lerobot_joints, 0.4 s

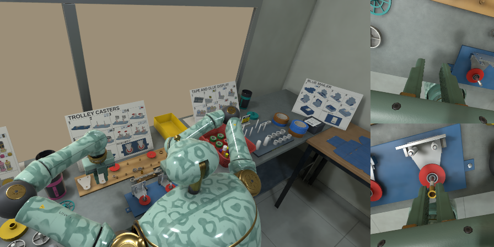R joints 135 29 -112 128 130 -83 116, 395 -93 96, 1 0 -100, -1 -100 0, 12. L joints 142 45 -113 113 147 -103 93, 475 204 175, -1 1 -100, -1 -100 -1, 24. Torso joints 188. Base. Camera -184 315 926, 64 -50 -58, -55 -83 10
{"right_j1.pos": 135.2, "right_j2.pos": 28.5, "right_j3.pos": -111.7, "right_j4.pos": 128.1, "right_j5.pos": 130.2, "right_j6.pos": -82.6, "right_j7.pos": 116.2, "right_grip.pos": 11, "left_j1.pos": 142.2, "left_j2.pos": 44.9, "left_j3.pos": -113.0, "left_j4.pos": 112.7, "left_j5.pos": 147.2, "left_j6.pos": -102.8, "left_j7.pos": 92.9, "left_grip.pos": 22, "t1.pos": 188.5, "forward.pos": 0.0, "left.pos": 0.0, "turn_left.pos": 0.0}

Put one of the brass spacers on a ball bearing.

{"right_j1.pos": 134.8, "right_j2.pos": 28.5, "right_j3.pos": -111.9, "right_j4.pos": 128.4, "right_j5.pos": 129.5, "right_j6.pos": -82.2, "right_j7.pos": 116.5, "right_grip.pos": 0, "left_j1.pos": 142.2, "left_j2.pos": 44.9, "left_j3.pos": -113.0, "left_j4.pos": 112.8, "left_j5.pos": 147.2, "left_j6.pos": -102.8, "left_j7.pos": 92.9, "left_grip.pos": 22, "t1.pos": 188.4, "forward.pos": 0.0, "left.pos": -0.2, "turn_left.pos": 0.0}
